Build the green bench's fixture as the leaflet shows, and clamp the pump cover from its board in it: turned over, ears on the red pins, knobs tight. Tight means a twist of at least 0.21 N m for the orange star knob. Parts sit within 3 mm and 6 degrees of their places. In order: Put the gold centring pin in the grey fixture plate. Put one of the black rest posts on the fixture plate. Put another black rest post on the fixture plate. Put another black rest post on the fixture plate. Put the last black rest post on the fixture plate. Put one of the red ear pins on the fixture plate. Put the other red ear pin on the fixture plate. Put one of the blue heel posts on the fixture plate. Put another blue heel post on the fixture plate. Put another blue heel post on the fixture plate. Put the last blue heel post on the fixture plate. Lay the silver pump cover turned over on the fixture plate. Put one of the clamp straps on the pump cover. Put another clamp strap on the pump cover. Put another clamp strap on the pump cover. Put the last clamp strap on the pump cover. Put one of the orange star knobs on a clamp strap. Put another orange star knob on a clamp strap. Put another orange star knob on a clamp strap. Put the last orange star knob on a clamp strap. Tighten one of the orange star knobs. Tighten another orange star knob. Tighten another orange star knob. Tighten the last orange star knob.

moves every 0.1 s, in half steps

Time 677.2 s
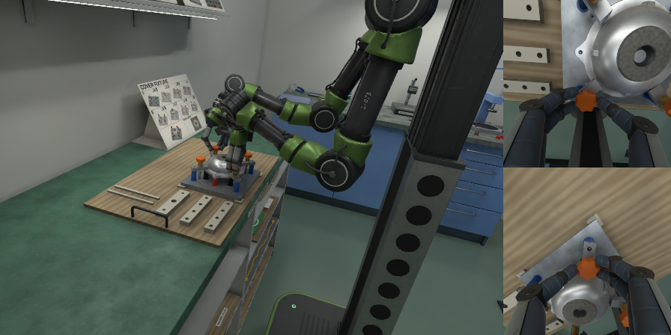C524 R478609532502600500581499559024t500479644i512519646m488520646e575567533 L500609491499600499542501591025t500522644i512479646m488480646e566572429

Rt500500501i500500501m500501500 L502496501501570498500t500500499i500500499m500501500
R501498498501502503500t500498500i500501500m500502500 L502498501501502498500t500502500i500498500m500499500
R504498497501438503500t500498500i500502500m500502500 L500498500500436500500m500499500
R504500497500392500500i500501499 L500498500500388500500
R504498497500368500500t500499500 L500500500500364500500
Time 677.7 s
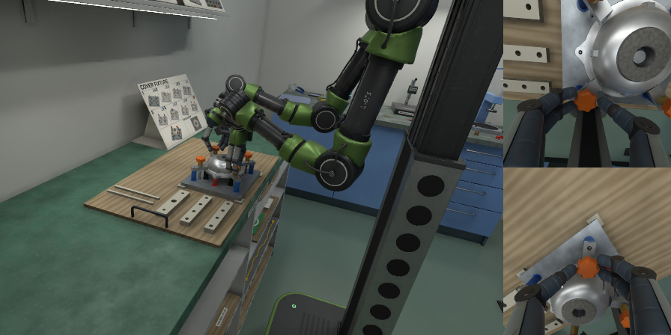C524 R478609531501600501567499575030t500476645i512522646m488523647e576567533 L500608491500600499522501598029t500524644i512477646m488477646e565572430

R501498498497358501500 L500498500502356501500
R503498499497356501500 L500498500501354503500
R503496499497384501500m500499500 L500498500503380504500t500501501
R503496499498432499500t500508498i500494499m500493498 Lt500493498i500506498m500506498
R501496498498498499500t500516494i500487496m500486495 L502498501503498504500t500484494i500513496m500513496
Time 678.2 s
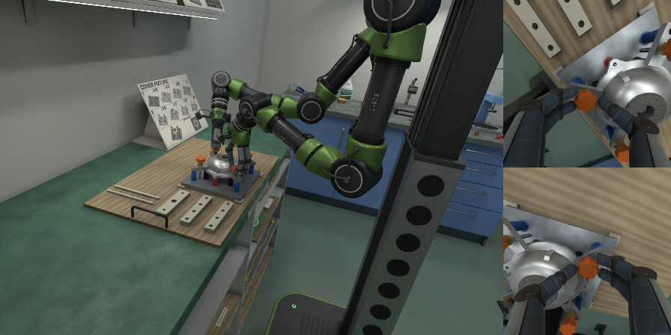C524 R479608531500600500491500600027t500478644i512521646m488521646e563562536 L500609491501600500442501582027t500522644i512478646m488478646e574573424

R500498500499562497500t500522491i500483494m500482493 L503498499501564503500t500478491i500518494m500517494
R500498500501608498500t500519492m500483494 L504498500499610502500t500481492
R500498500500634500500i500484495 L504498500500634500500m500516495
R502496501502642501500 L504498500500644500500
R502496501501644503500i500485495 L503498499501646498500
